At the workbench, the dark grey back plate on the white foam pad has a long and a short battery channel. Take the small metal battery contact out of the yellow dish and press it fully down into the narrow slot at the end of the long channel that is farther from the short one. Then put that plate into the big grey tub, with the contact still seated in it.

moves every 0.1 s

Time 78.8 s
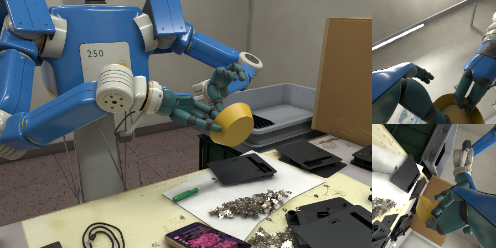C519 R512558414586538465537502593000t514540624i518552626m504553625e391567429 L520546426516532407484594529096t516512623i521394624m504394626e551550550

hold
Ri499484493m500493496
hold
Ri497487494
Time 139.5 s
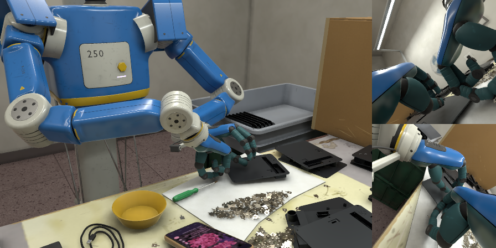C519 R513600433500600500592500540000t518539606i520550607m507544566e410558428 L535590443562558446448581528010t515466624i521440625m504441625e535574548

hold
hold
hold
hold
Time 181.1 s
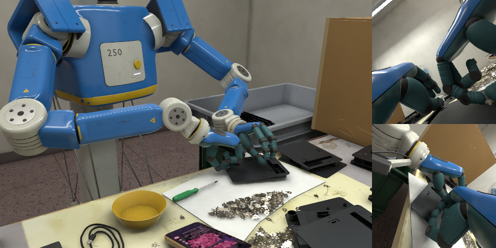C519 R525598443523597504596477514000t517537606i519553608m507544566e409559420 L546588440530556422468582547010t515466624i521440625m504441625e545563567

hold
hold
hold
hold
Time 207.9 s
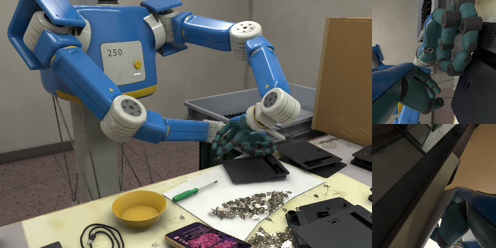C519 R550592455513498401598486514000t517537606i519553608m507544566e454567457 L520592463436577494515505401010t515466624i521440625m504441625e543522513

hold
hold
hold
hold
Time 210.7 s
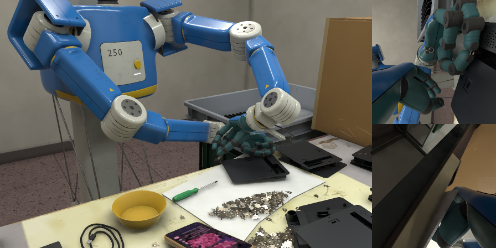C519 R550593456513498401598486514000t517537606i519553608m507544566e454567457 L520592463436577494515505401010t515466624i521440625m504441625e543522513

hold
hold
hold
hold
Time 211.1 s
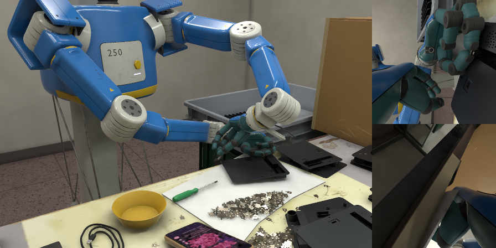C519 R550593456513498401598486514000t517537606i519553608m507544566e454567457 L520592463436577494515505401010t515466624i521440625m504441625e543522513

hold
hold
hold
hold
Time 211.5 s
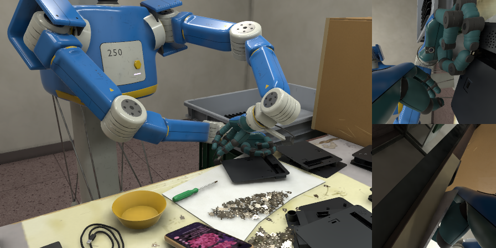C519 R550593456513498401598486514000t517537606i519553608m507544566e454567457 L520592463436577494515505401010t515466624i521440625m504441625e543522513

hold
hold
hold
R499498501
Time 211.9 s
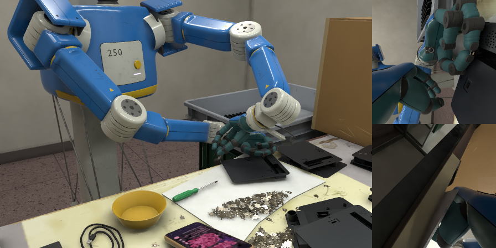C519 R550593456513498401598486514000t517537606i519553608m507544566e454567457 L520592463436577494515505401010t515466624i521440625m504441625e543522513

hold
hold
hold
hold
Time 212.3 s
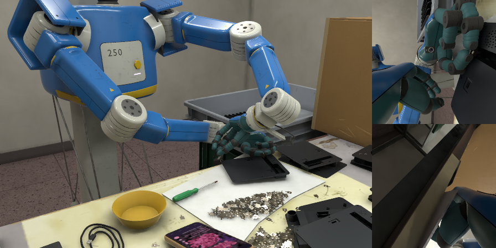C519 R550592456513498401598486514000t517537606i519553608m507544566e455567458 L520592463436577494515505401010t515466624i521440625m504441625e543522513

hold
hold
hold
hold
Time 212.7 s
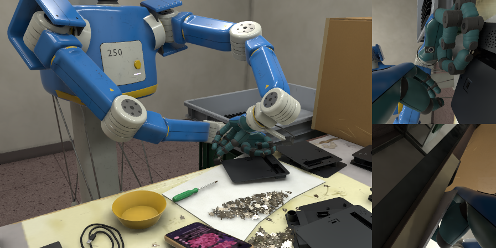C519 R550592456513498401598486514000t517537606i519553608m507544566e455567458 L520592463436577494515505401010t515466624i521440625m504441625e543522513

hold
hold
hold
hold
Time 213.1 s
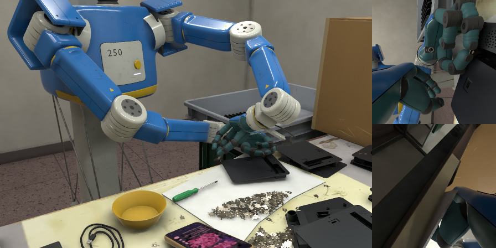C519 R550592456513498401598486514000t517537606i519553608m507544566e455567458 L520592463436577494515505401010t515466624i521440625m504441625e543522513

hold
hold
hold
hold
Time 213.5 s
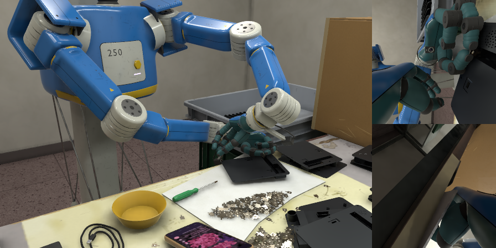C519 R550592456513498401598486514000t517537606i519553608m507544566e455567458 L520592463436577494515505401010t515466624i521440625m504441625e543522513

R498499500
hold
R499499500
R499499500
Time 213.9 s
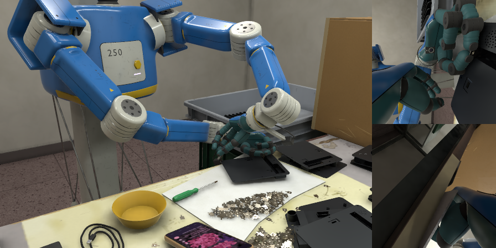C519 R550593456513498401598486514000t517537606i519553608m507544566e454567458 L520592463436577494515505401010t515466624i521440625m504441625e543522513

hold
R499499500
hold
hold
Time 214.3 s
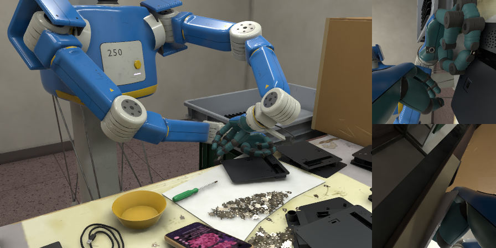C519 R550593456513498401598486514000t517537606i519553608m507544566e454567458 L520592463436577494515505401010t515466624i521440625m504441625e543522513

hold
hold
hold
hold
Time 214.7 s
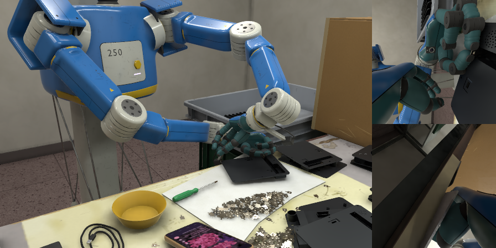C519 R550593456513498401598486514000t517537606i519553608m507544566e454567458 L520592463436577494515505401010t515466624i521440625m504441625e543522513

hold
hold
hold
hold
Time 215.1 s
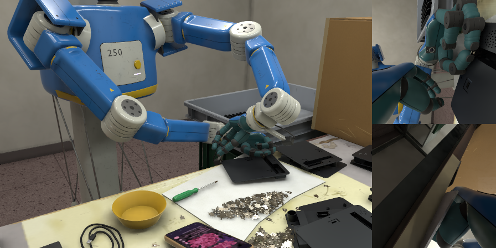C519 R550593456513498401598486514000t517537606i519553608m507544566e454567458 L520592463436577494515505401010t515466624i521440625m504441625e543522513

hold
hold
hold
hold
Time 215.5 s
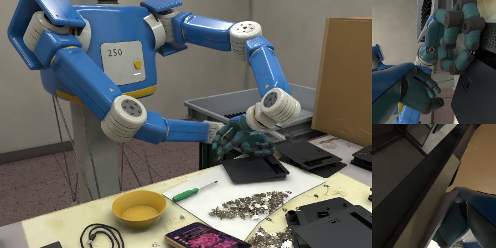C519 R550593456513498401598486514000t517537606i519553608m507544566e454567458 L520592463436577494515505401010t515466624i521440625m504441625e543522513

hold
hold
hold
hold
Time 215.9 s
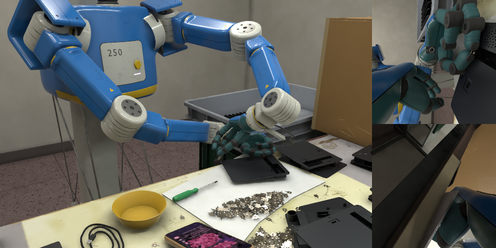C519 R550593456513498401598486514000t517537606i519553608m507544566e454567458 L520592463436577494515505401010t515466624i521440625m504441625e543522513

R499499500
hold
hold
hold
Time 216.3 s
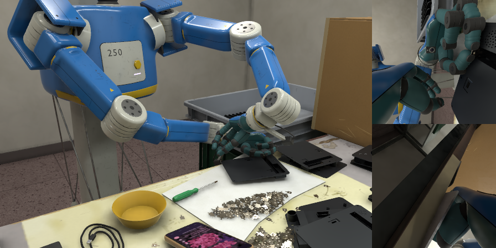C519 R550593456513498401598486514000t517537606i519553608m507544566e454567458 L520592463436577494515505401010t515466624i521440625m504441625e543522513

R499499500
hold
hold
hold
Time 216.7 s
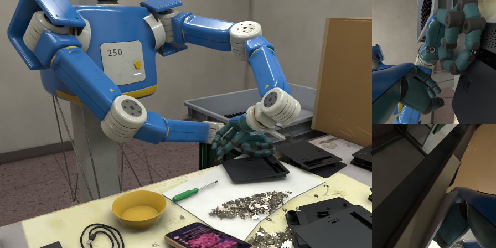C519 R550593456513498401598486514000t517537606i519553608m507544566e454567458 L520592463436577494515505401010t515466624i521440625m504441625e543522513

hold
hold
hold
hold
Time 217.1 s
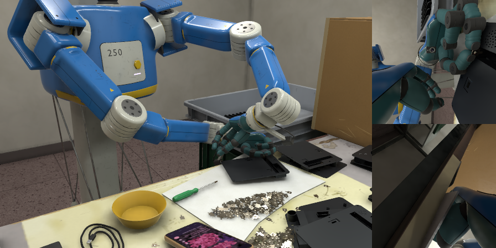C519 R550593456513498401598486514000t517537606i519553608m507544566e454567458 L520592463436577494515505401010t515466624i521440625m504441625e543522513

hold
hold
hold
hold
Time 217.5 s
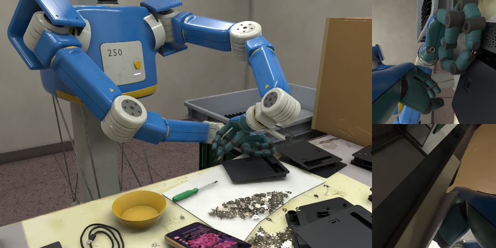C519 R550593456513498401598486514000t517537606i519553608m507544566e454567458 L520592463436577494515505401010t515466624i521440625m504441625e543522513

hold
hold
hold
hold
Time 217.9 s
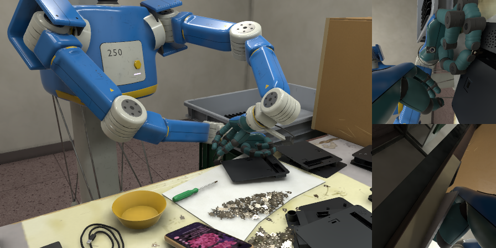C519 R550593456513498401598486514000t517537606i519553608m507544566e454567458 L520592463436577494515505401010t515466624i521440625m504441625e543522513

hold
hold
hold
hold
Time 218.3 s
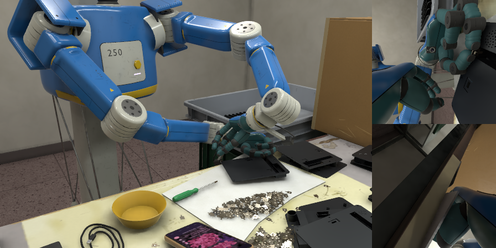C519 R550593456513498401598486514000t517537606i519553608m507544566e454567458 L520592463436577494515505401010t515466624i521440625m504441625e543522513

hold
hold
hold
hold
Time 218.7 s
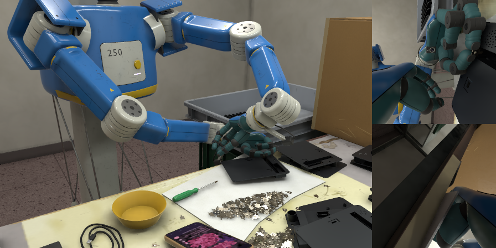C519 R550593456513498401598486514000t517537606i519553608m507544566e454567458 L520592463436577494515505401010t515466624i521440625m504441625e543522513

hold
hold
hold
hold
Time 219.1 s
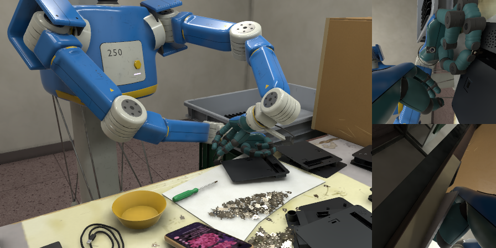C519 R550593456513498401598486514000t517537606i519553608m507544566e454567458 L520592463436577494515505401010t515466624i521440625m504441625e543522513

hold
hold
hold
hold
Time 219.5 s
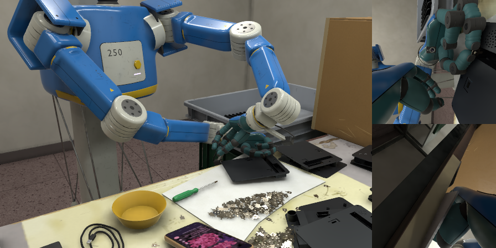C519 R550593456513498401598486514000t517537606i519553608m507544566e454567458 L520592463436577494515505401010t515466624i521440625m504441625e543522513

hold
hold
hold
hold
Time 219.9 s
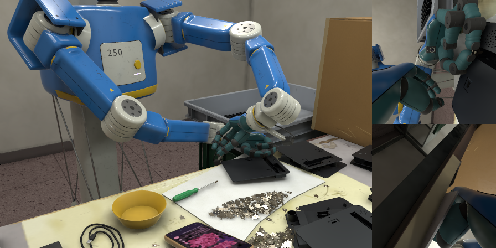C519 R550593456513498401598486514000t517537606i519553608m507544566e454567458 L520592463436577494515505401010t515466624i521440625m504441625e543522513

hold
hold
hold
hold
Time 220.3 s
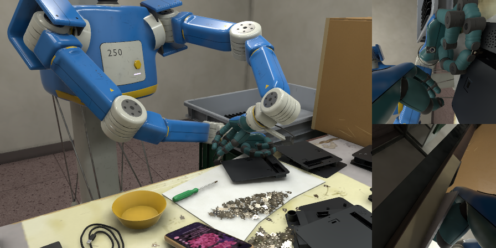C519 R550593456513498401598486514000t517537606i519553608m507544566e454567458 L520592463436577494515505401010t515466624i521440625m504441625e543522513

hold
hold
hold
hold
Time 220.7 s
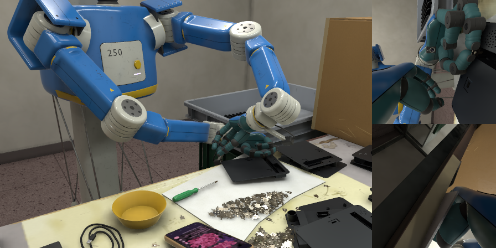C519 R550593456513498401598486514000t517537606i519553608m507544566e454567458 L520592463436577494515505401010t515466624i521440625m504441625e543522513

hold
hold
hold
hold
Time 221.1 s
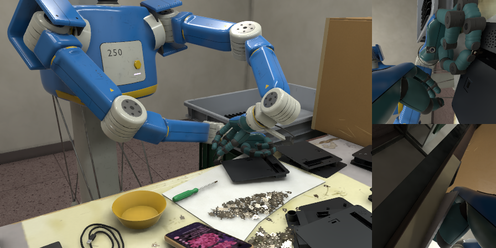C519 R550593456513498401598486514000t517537606i519553608m507544566e454567458 L520592463436577494515505401010t515466624i521440625m504441625e543522513

hold
hold
R499499500500500501500
hold
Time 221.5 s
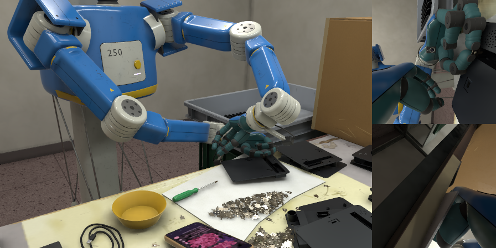C519 R550593456513498401598487514000t517537606i519553608m507544566e454567458 L520592463436577494515505401010t515466624i521440625m504441625e543522513

R499500500
hold
hold
Rm500500499
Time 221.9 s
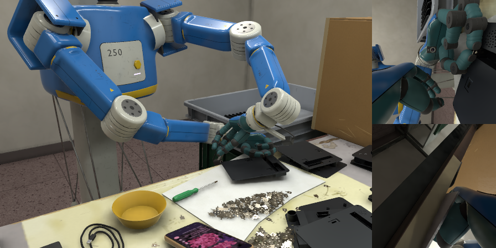C519 R550593456514498401598487514000t517537606i519553608m507544566e454567458 L520592463436577494515505401010t515466624i521440625m504441625e543522513

Rt501502499i501498499m499500500
Rm500500501
Ri500498499m500500502
hold
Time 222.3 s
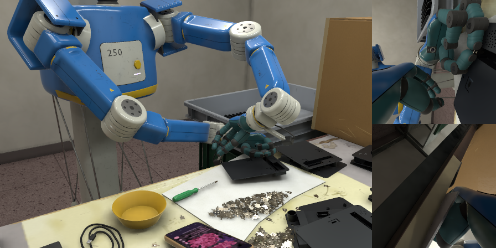C519 R550593456514498401598487514000t518537606i519553608m506544566e454567458 L520592463436577494515505401010t515466624i521440625m504441625e543522513

hold
hold
hold
R499498500499500500500
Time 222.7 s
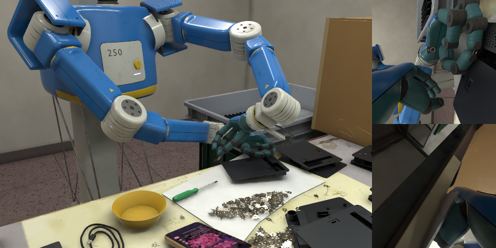C519 R550593456514498401598487514000t517537606i519553608m506544567e454567458 L520592463436577494515505401010t515466624i521440625m504441625e543522513

hold
hold
R499499500500500500500
hold
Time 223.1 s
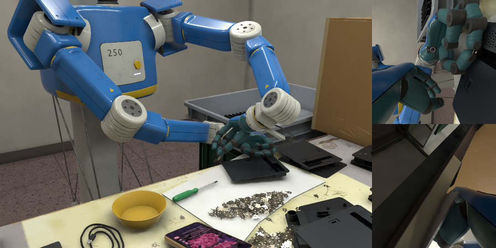C519 R550593456513498401598488514000t517537606i519553608m506544567e455567458 L520592463436577494515505401010t515466624i521440625m504441625e543522513

hold
hold
hold
hold
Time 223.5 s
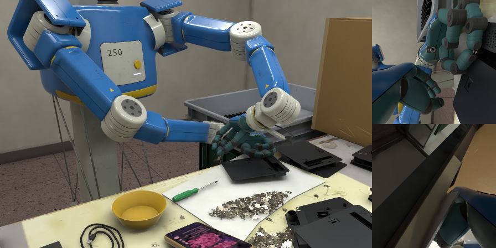C519 R551593456514498401598488514000t517537606i519553608m506544567e454567458 L520592463436577494515505401010t515466624i521440625m504441625e543522513

Rm500500501
Rt500501500i500499500
Rt500499500i500501500m500500499
Rm500500499
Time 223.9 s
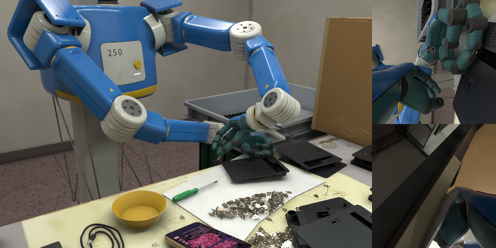C519 R551593456514498401598488514000t517537606i519553608m506544567e454567458 L520592463436577494515505401010t515466624i521440625m504441625e543522513

hold
Rt500499500i500501500
hold
hold
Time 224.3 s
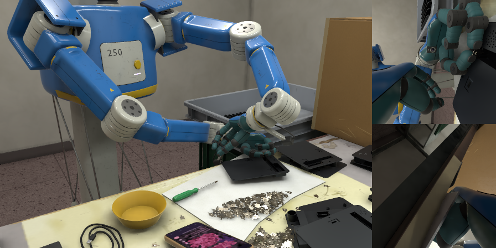C519 R550593456513498401598488514000t517536606i519554608m506544567e454567458 L520592463436577494515505401010t515466624i521440625m504441625e543522513

hold
hold
Rt501499500
hold
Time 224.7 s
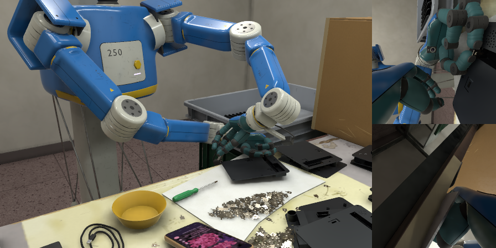C519 R550593456513498401598488514000t517536606i519554608m506544566e455567458 L520592463436577494515505401010t515466624i521440625m504441625e543522513

hold
hold
Ri499501500
hold
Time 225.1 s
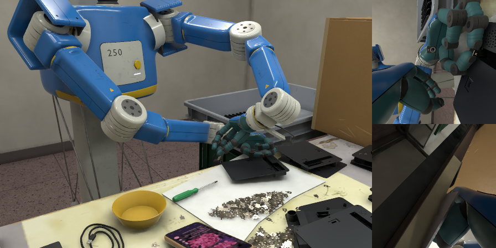C519 R551593456513498401598488514000t518536606i519554608m506544566e455567458 L520592463436577494515505401010t515466624i521440625m504441625e543522513

hold
hold
hold
Ri500499500
